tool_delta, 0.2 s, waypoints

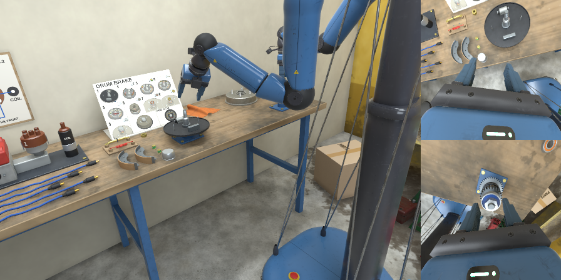R 375 382 1571, 0 100 1, 43 0 90, 50. L -103 293 1029, -35 82 45, 93 28 23, 62. Base. Camera 569, -3 43 90, 100 8 0

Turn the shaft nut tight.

R489491471500500500520 L500501500 B500500500
